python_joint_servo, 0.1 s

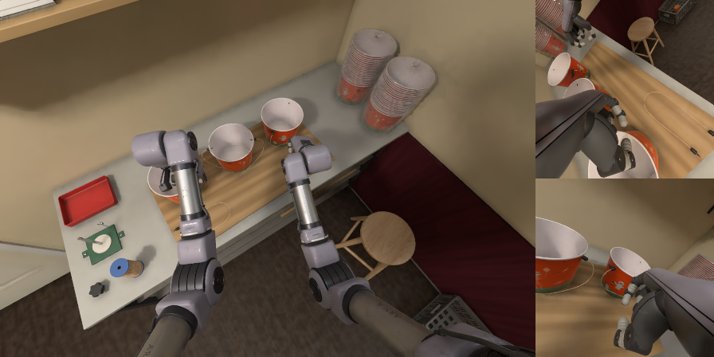R joints 18 -10 88 -13 -63 14, 603 -207 151, 10 9 -99, 98 -20 8, 9, tips 16 30 109, 22 63 109, 5 43 74, -11 40 66, -27 38 59. L joints 34 -15 81 -5 -107 -75, 557 169 208, 2 46 -89, -19 87 45, 9, tips 15 -29 108, 22 -63 109, 5 -43 74, -11 -40 66, -27 -38 59. Torso joints 588. Base. Camera 219 -15 859, 41 -10 -91, -24 -97 0
right.servo_j([0.311, -0.174, 1.529, -0.227, -1.108, 0.248])
right.gripper.move(0.009)
right.move_thumb(0.016, 0.030, 0.109)
right.move_index(0.022, 0.063, 0.109)
right.move_middle(0.005, 0.043, 0.074)
right.move_ring(-0.011, 0.040, 0.066)
right.move_little(-0.027, 0.038, 0.059)
left.servo_j([0.592, -0.267, 1.418, -0.088, -1.873, -1.315])
left.gripper.move(0.009)
left.move_thumb(0.015, -0.029, 0.108)
left.move_index(0.022, -0.063, 0.109)
left.move_middle(0.005, -0.043, 0.074)
left.move_ring(-0.011, -0.040, 0.066)
left.move_little(-0.027, -0.038, 0.059)
torso.move(0.588)
base.move(0.000, 0.000, 0.000)

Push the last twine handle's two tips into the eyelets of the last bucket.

right.servo_j([0.308, -0.180, 1.530, -0.231, -1.107, 0.249])
right.move_little(-0.027, 0.038, 0.060)
left.servo_j([0.589, -0.264, 1.423, -0.087, -1.877, -1.317])
left.move_thumb(0.016, -0.030, 0.108)
left.move_ring(-0.012, -0.041, 0.065)
base.move(-0.005, 0.012, 0.003)
